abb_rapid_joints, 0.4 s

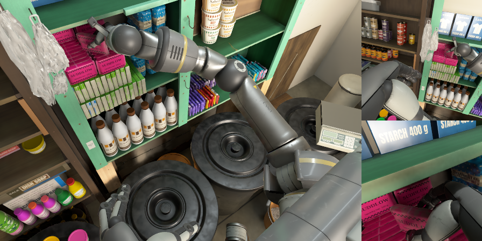R joints 132 47 -92 66 -136 77 -58, 783 -446 1333, 82 -1 -58, 2 -100 5, 39, tips 12 13 105, 17 65 105, 3 65 105, -10 65 102, -23 65 92. L joints 127 37 -39 101 -77 89 -97, 448 47 1462, -15 -74 -66, -97 23 -5, 81, tips 13 10 103, 18 -89 104, 3 -89 105, -11 -90 102, -24 -88 86. Torso joints 214. Camera 405 136 1772, 10 -60 -79, -98 -19 2
T_ROB_R: MoveAbsJ [132.2,47.0,-92.5,65.7,-135.5,77.3,-58.1], vmax, fine, tool0;
T_ROB_R: g_MoveTo 39.1;
T_ROB_R: Set_thumb [12.5,13.3,104.6];
T_ROB_R: Set_index [17.1,65.0,105.4];
T_ROB_R: Set_middle [2.9,65.0,105.5];
T_ROB_R: Set_ring [-10.3,64.8,102.2];
T_ROB_R: Set_little [-23.0,65.5,91.8];
T_ROB_L: MoveAbsJ [126.8,36.9,-38.8,101.4,-76.5,89.2,-96.9], vmax, fine, tool0;
T_ROB_L: g_MoveTo 80.6;
T_ROB_L: Set_thumb [12.6,10.3,103.3];
T_ROB_L: Set_index [17.8,-89.0,104.3];
T_ROB_L: Set_middle [3.3,-89.5,105.3];
T_ROB_L: Set_ring [-10.6,-90.1,102.1];
T_ROB_L: Set_little [-23.6,-87.9,85.7];
Set_torso [213.6];

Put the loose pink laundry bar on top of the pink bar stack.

T_ROB_R: MoveAbsJ [132.8,49.0,-92.3,69.4,-135.6,79.1,-57.4], vmax, fine, tool0;
T_ROB_R: g_MoveTo 40.0;
T_ROB_R: Set_thumb [12.6,12.0,104.6];
T_ROB_R: Set_index [17.1,64.9,105.4];
T_ROB_R: Set_middle [3.0,64.8,105.4];
T_ROB_R: Set_ring [-10.3,65.9,102.1];
T_ROB_R: Set_little [-22.7,67.5,91.8];
T_ROB_L: MoveAbsJ [126.9,36.9,-38.7,101.5,-76.5,89.3,-96.8], vmax, fine, tool0;
